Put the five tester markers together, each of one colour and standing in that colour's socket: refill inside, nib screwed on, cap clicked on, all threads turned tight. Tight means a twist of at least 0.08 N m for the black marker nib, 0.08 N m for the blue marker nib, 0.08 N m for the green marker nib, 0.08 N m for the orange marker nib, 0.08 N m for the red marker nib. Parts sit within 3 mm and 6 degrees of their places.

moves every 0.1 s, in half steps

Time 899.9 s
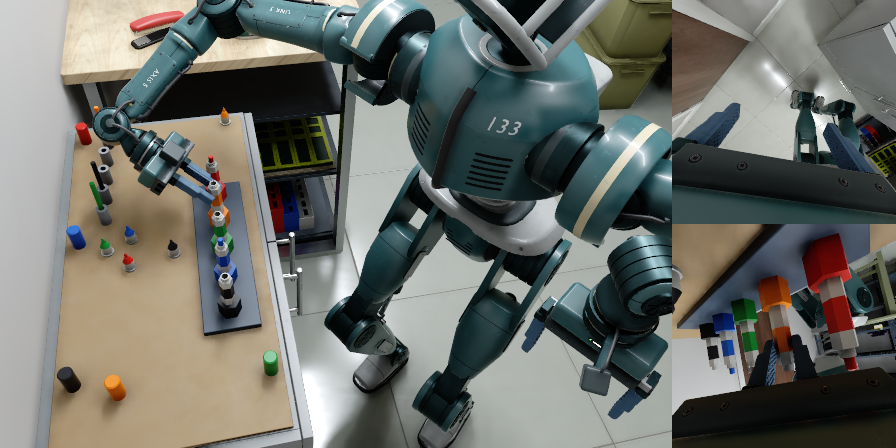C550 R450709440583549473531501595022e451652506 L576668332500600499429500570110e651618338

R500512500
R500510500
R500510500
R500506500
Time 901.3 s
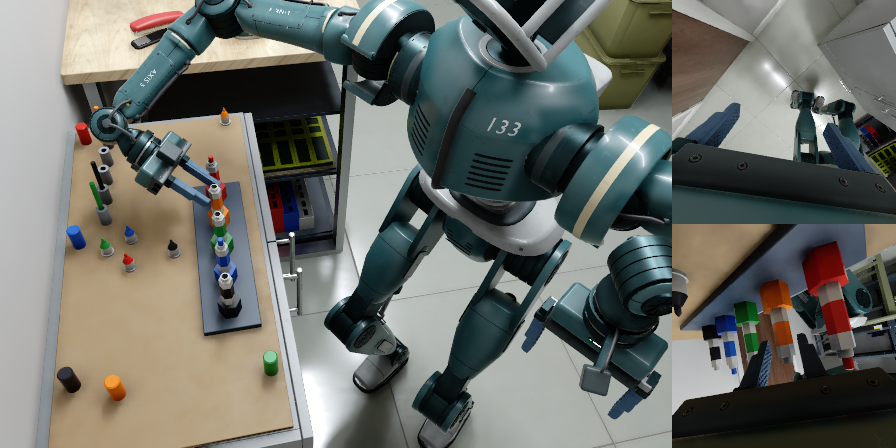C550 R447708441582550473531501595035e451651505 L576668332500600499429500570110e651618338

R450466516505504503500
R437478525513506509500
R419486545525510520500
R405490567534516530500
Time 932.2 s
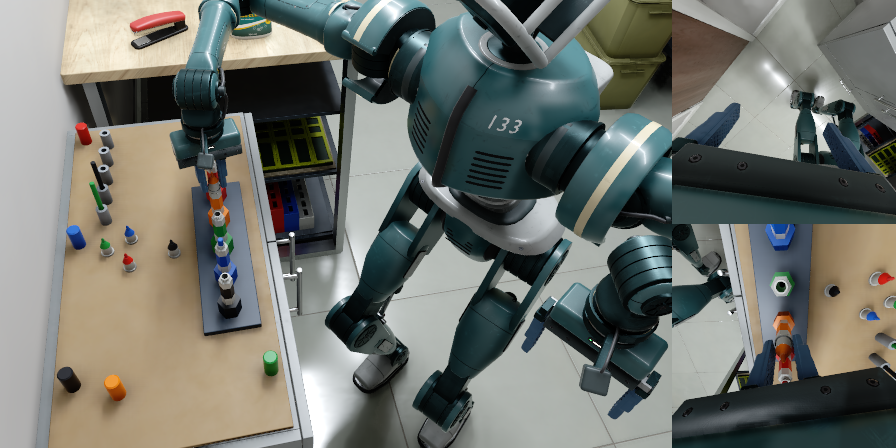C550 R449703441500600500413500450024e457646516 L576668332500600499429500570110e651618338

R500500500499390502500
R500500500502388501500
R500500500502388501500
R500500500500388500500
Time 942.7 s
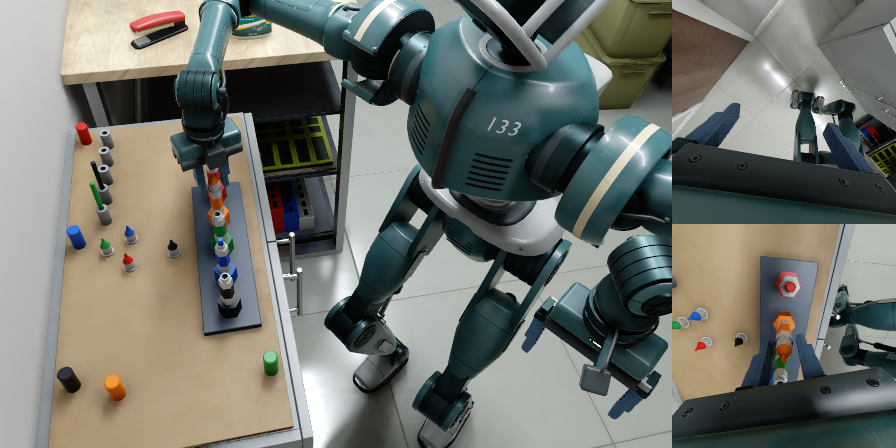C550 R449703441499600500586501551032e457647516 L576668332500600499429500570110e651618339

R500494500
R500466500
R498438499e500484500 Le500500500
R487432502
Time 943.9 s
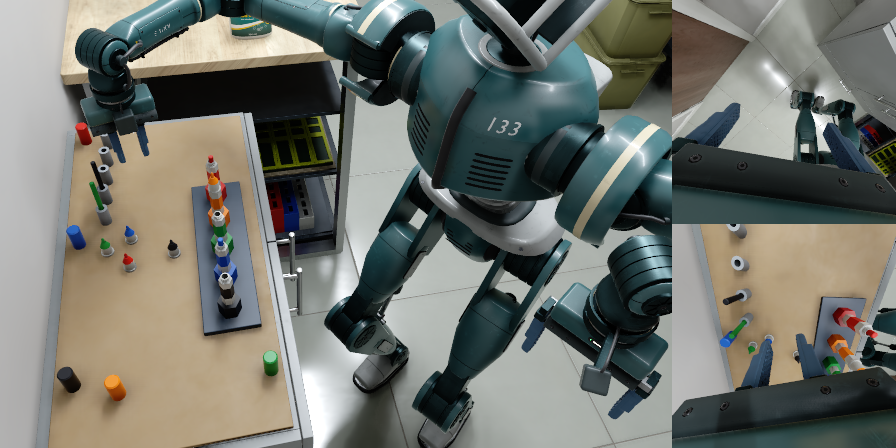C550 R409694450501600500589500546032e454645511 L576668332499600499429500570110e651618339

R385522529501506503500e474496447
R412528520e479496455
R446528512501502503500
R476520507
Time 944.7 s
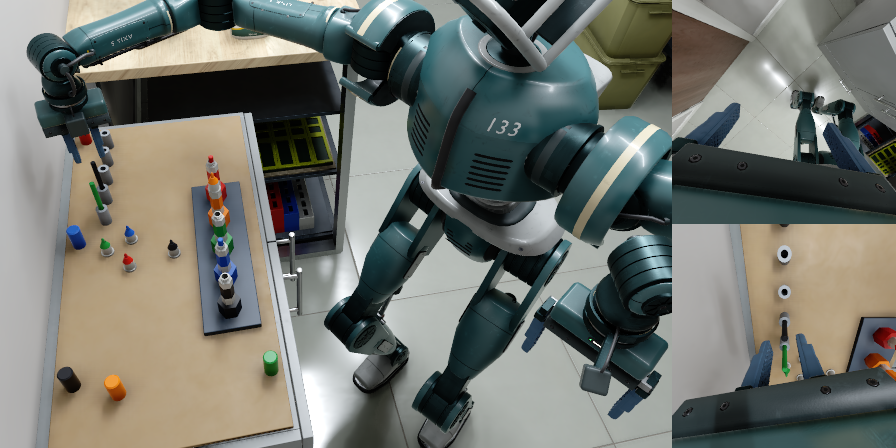C550 R389700455500600500590500543032e449645501 L576668332500600499429500570110e651618339

R502540501
R502530501
hold
hold
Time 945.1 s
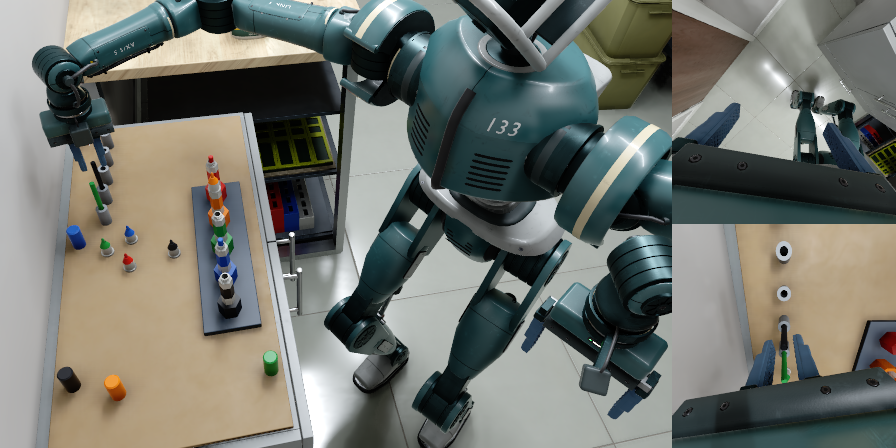C550 R390706455500600500590500543025e449647502 L576668332500600499429500570110e651618339

hold
hold
R500500500500500500475
hold
hold
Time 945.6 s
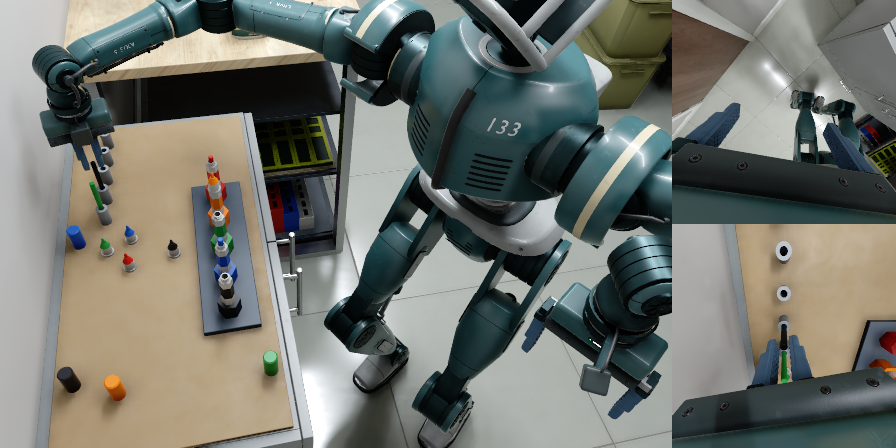C550 R390706455500600500590500543011e449647502 L576668332500600499429500570110e651618339

hold
hold
hold
R500484500
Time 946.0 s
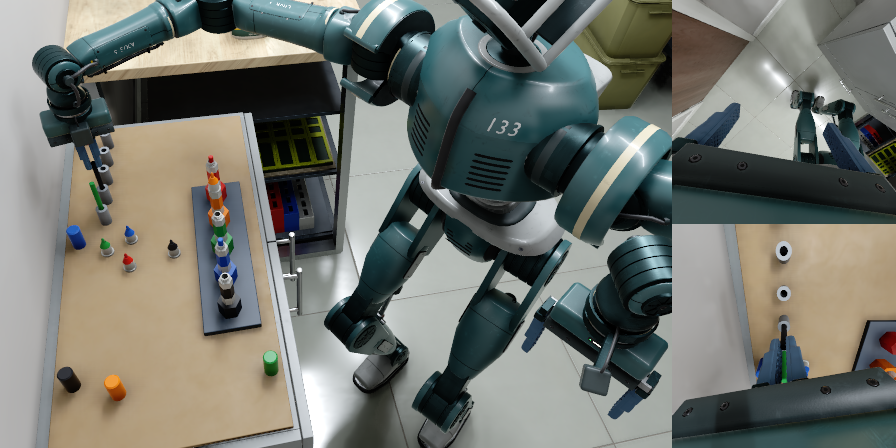C550 R390706455500600500590500543008e449647502 L576668332500600499429500570110e651618339

R500452500
R501428498
R501418498
R514432487500496500500
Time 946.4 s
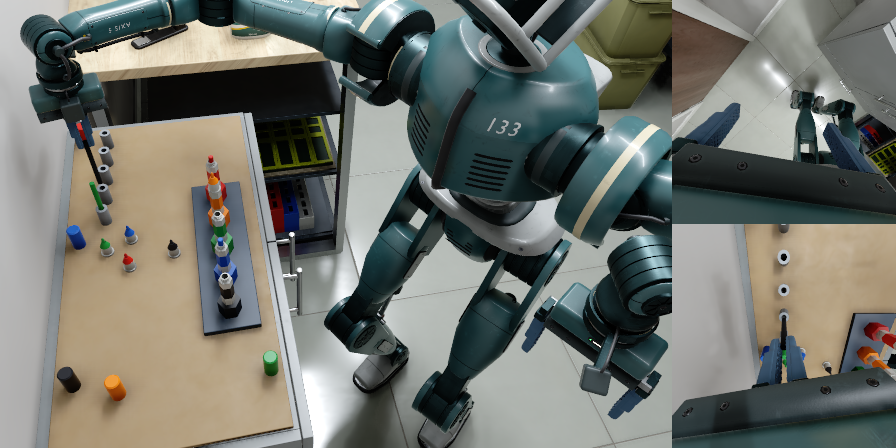C550 R390690455500600499590500544008e449643502 L576668332500600499429500570110e651618339

R538458464500490500500
R561478442501486498500
R579482425501482498500
R590482417500480500500
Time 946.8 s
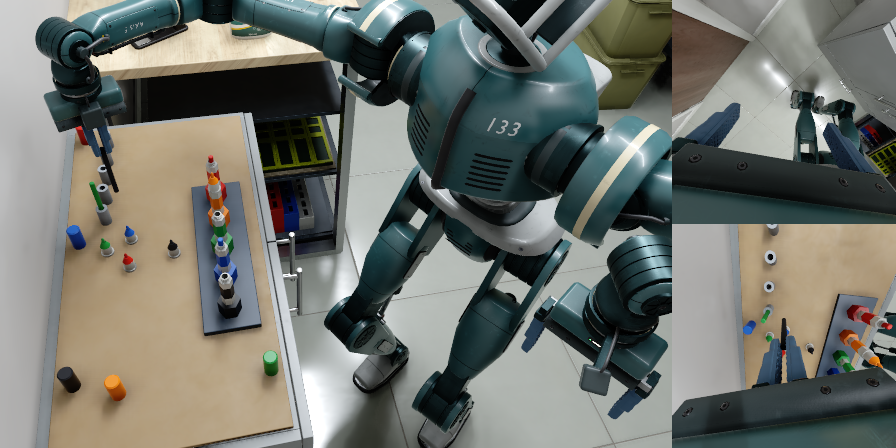C550 R405684441500600500584500554008e449642501 L576668332500600499429500570110e651618339

R592480418498482499500e495486484
R590480417499482497500
R591480415501480498500
R591480415501480498500
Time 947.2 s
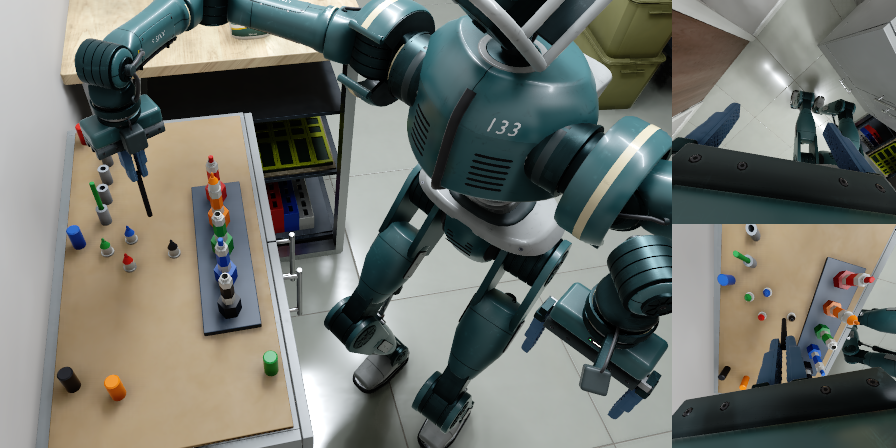C550 R425680423500600501575500566008e447639495 L576668332500600499429500570110e651618339

R591480415498480499500
R590480417498482499500
R590480417499482497500
R588480418501480498500e495478425
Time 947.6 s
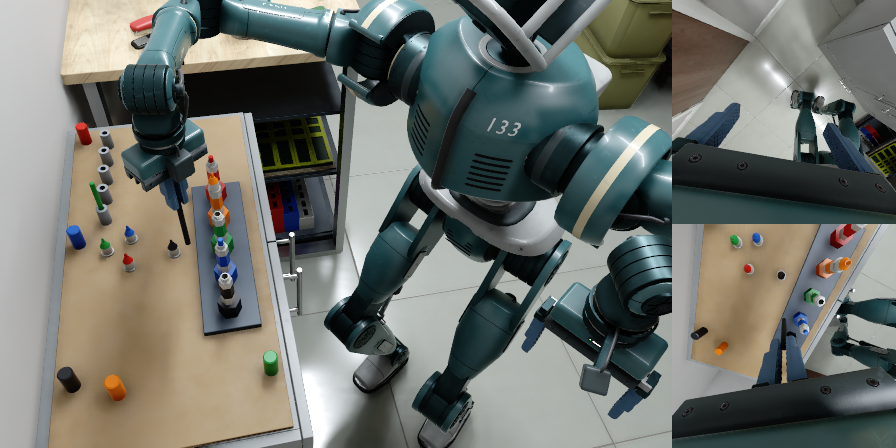C550 R445676405500600501565499576008e445636481 L576668332500600499429500570110e651618339

R587480420500480500500e501474419
R575490433500484500500e504482429
R550504454498490499500
R525510475498494499500
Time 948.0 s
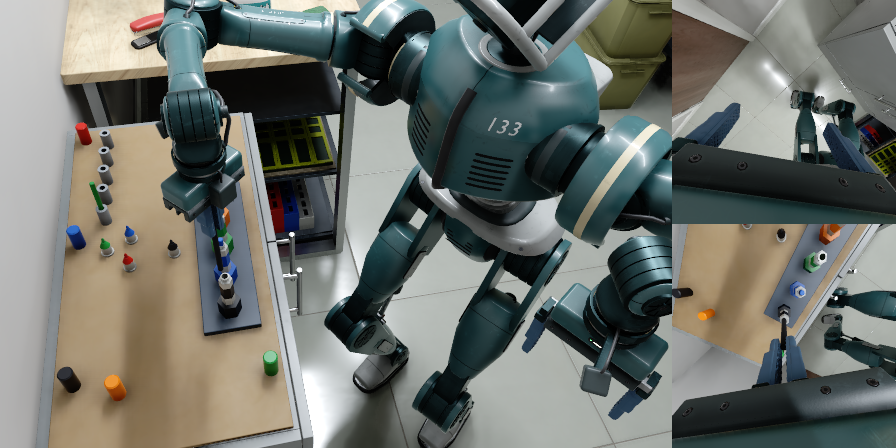C550 R459674392500600500557500582008e445632465 L576668332500600499429500570110e651618339

R509506491
hold
hold
R500502500498500499500
R501502498496500498500
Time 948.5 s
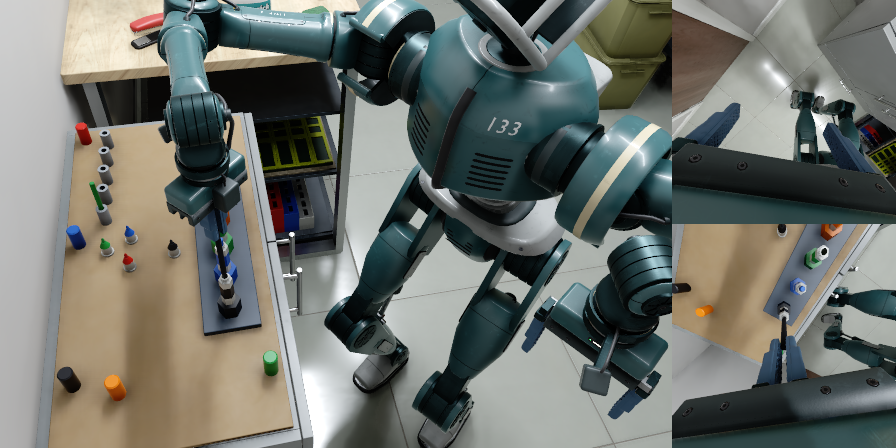C550 R460675391500600500556500583008e445633464 L576668332500600499429500570110e651618339

R501504498497500496500
R502508501
R500510500
R500512500
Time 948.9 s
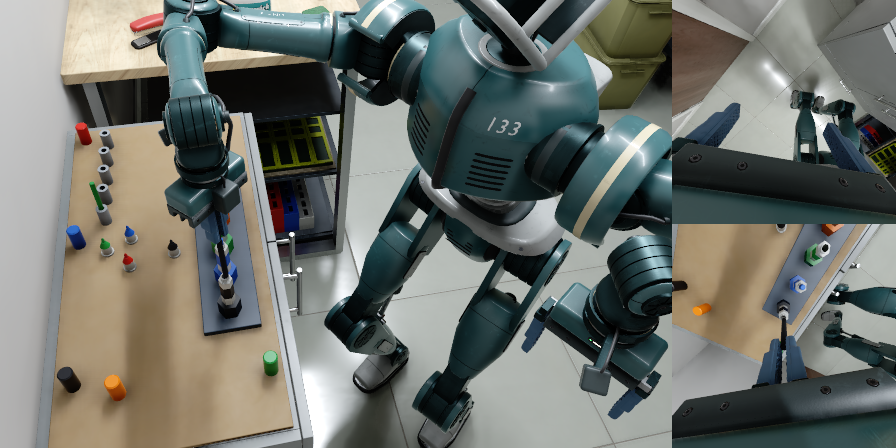C550 R460676391502600499556500583008e445634465 L576668332500600499429500570110e651618339

R500512500
R500510500
R500500500
hold
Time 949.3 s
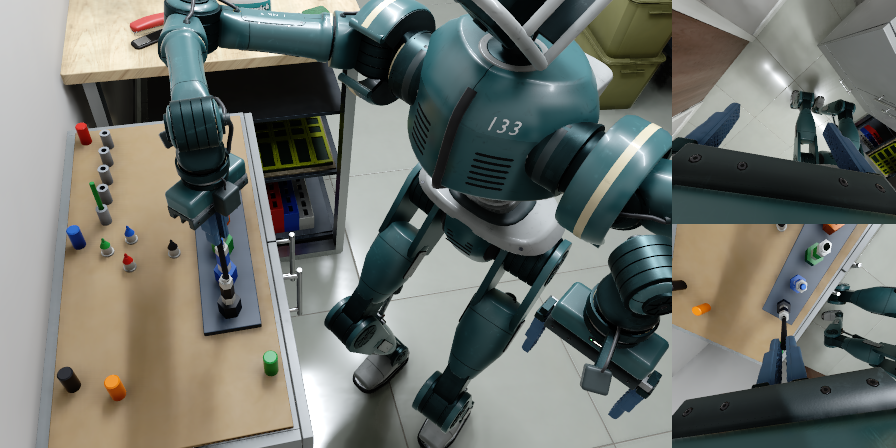C550 R460677391502600498556500583008e445634465 L576668332499600499429500570110e651618339

hold
hold
hold
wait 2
R499496502498500499500
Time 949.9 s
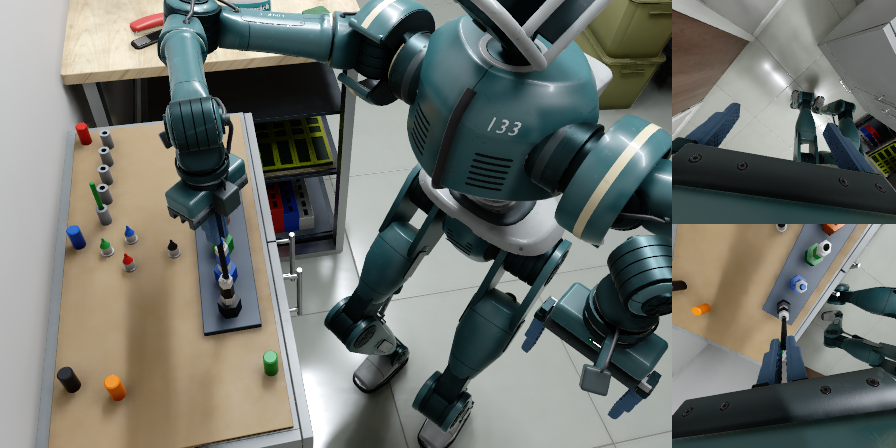C550 R460677391502600499556500583008e445634465 L576668332500600499429500570110e651618339

R499496502496500498500
R499500502
R500508500
R500512500
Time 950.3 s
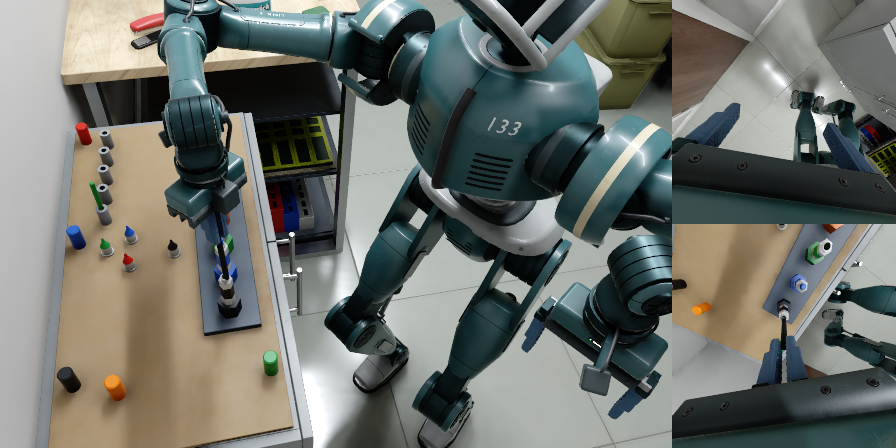C550 R460677391503600497556501583008e445635466 L576668332500600499429500570110e651618339

R500500500
hold
hold
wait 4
R500498500
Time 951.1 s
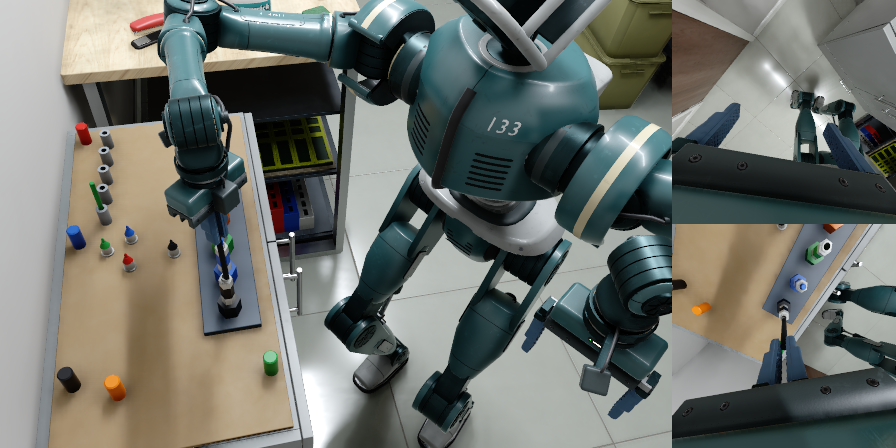C550 R460677391503600497556501583008e445635466 L576668332500600499429500570110e651618339

R500494500
R500498500498500499500
R500506500
R500510500
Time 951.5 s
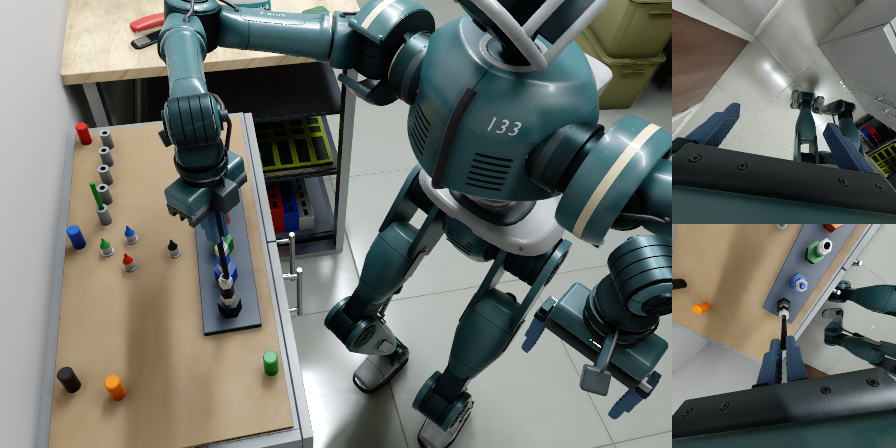C550 R460677391503600496556501583008e445635467 L576668332500600499429500570110e651618339

R500510500
R500500500
hold
hold
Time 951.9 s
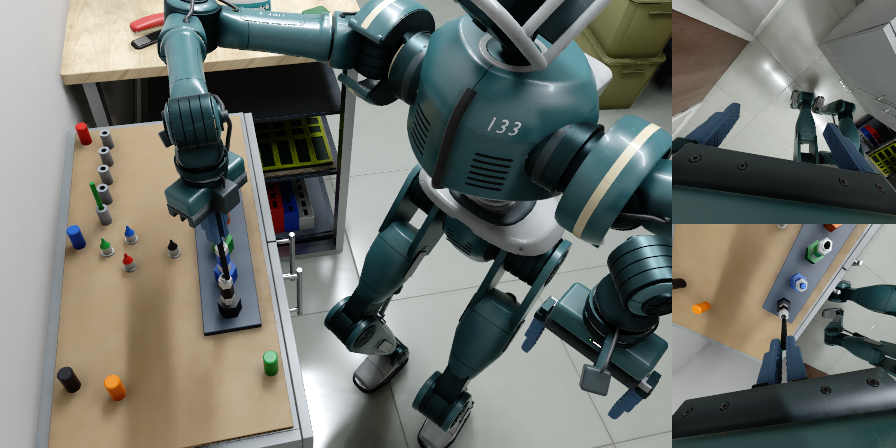C550 R460677391503600496556501583008e445635467 L575668332500600499429500570110e651618339

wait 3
R500502500
R500504500
R498508499
hold
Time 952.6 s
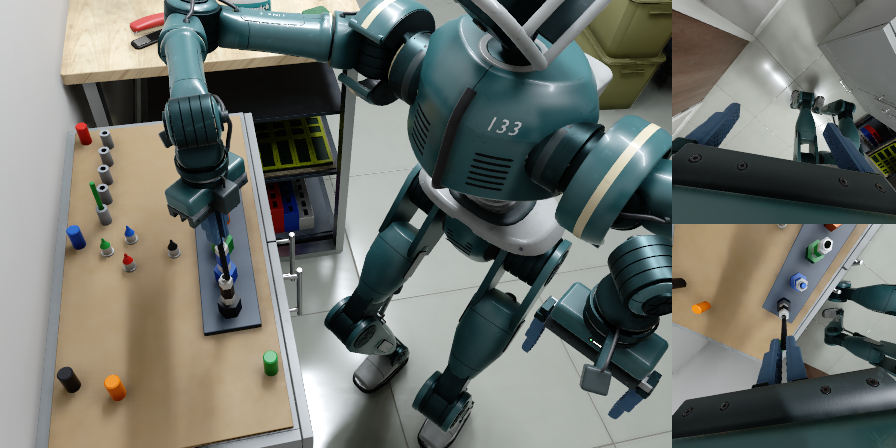C550 R460677391503600496556501583008e445635466 L576668332499600499429500570110e651618339

R499508502
R499508502
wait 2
R498508499
R501508498
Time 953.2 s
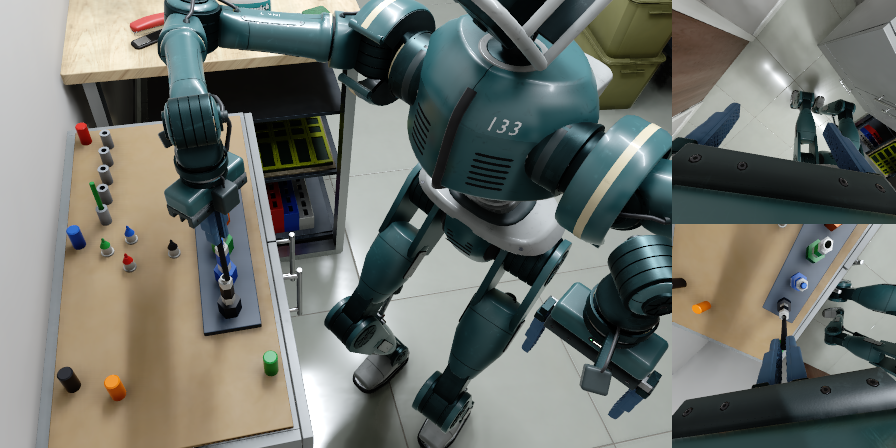C550 R460677391503600496556501583008e445635467 L576668332500600499429500570110e651618339

R501508498
R496508498
R496508500
hold
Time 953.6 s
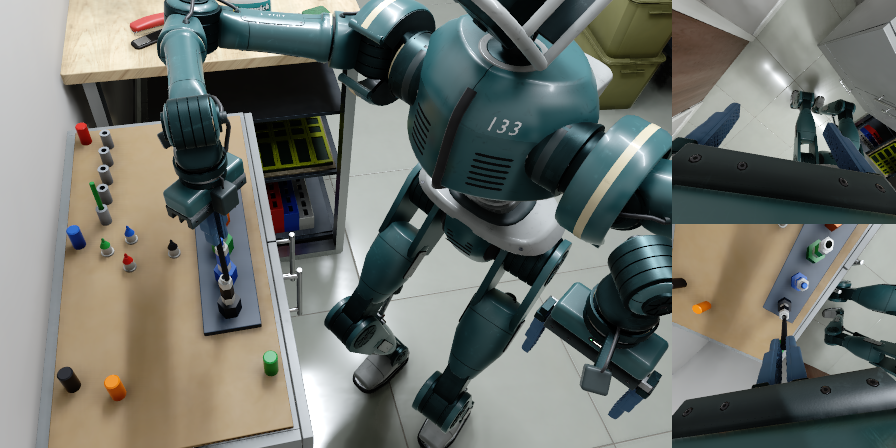C550 R460677391504600496556501583008e445635466 L576668332499600499429500570110e651618339

R498508504
hold
R500508504
hold
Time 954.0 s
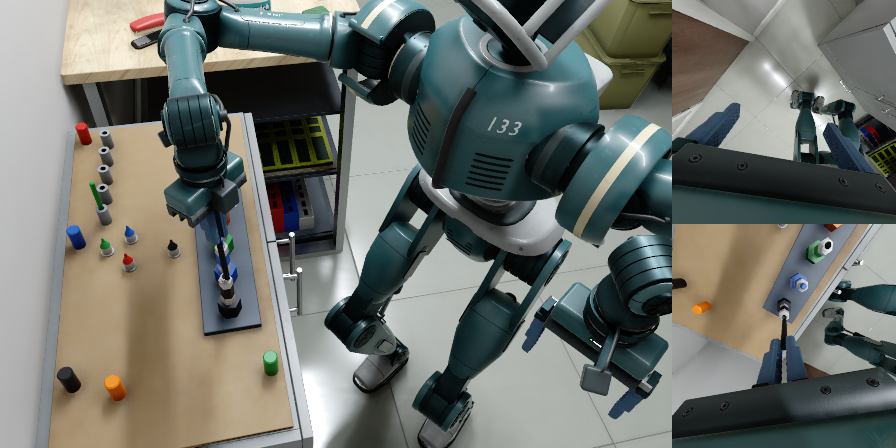C550 R460677391503600496556502583008e445635467 L576668332499600499429500570110e651618339

R501508503
R502508501502500501500
R503508499
R503508499
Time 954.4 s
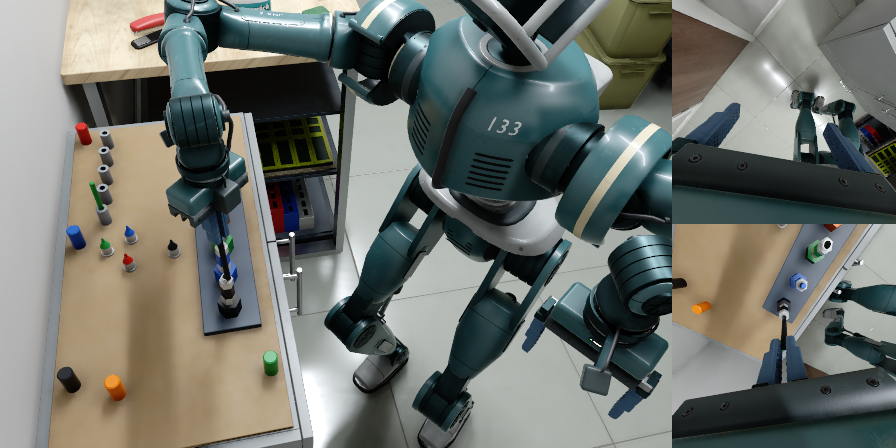C550 R461677391503600496556502583008e445635467 L576668332499600499429500570110e651618339

hold
R501508498
R500508496
hold
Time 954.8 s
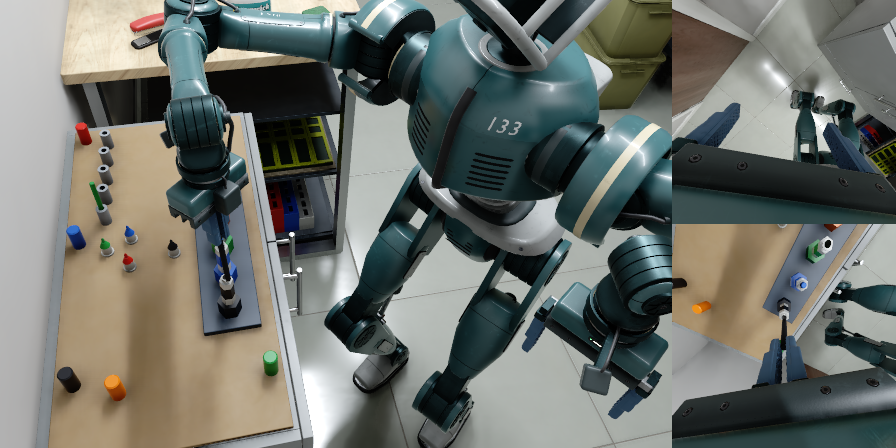C550 R461677391503600496556501583008e445635466 L576668332500600499429500570110e651618339

R499508497
hold
R496508498
R496508498
